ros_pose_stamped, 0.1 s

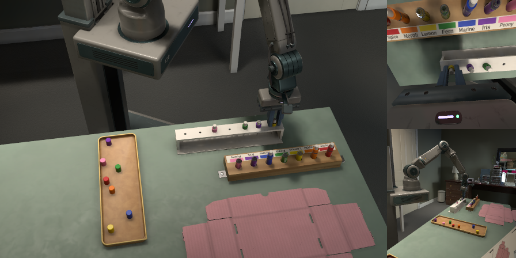R 549 -150 67, 0 0 -100, -87 -50 0, 15. Base. Camera 659 -1085 1091, -24 61 -76, 93 37 0
pose: {position: {x: 0.5492, y: -0.1499, z: 0.0675}, orientation: {x: -0.866, y: 0.500, z: 0.000, w: 0.001}}
gripper: {position: 0.0146}
base: {forward: 0.0000, left: 0.0000, turn_left: 0.000}

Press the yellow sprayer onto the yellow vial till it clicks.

pose: {position: {x: 0.5492, y: -0.1498, z: 0.0904}, orientation: {x: -0.866, y: 0.500, z: 0.000, w: 0.001}}
gripper: {position: 0.0000}
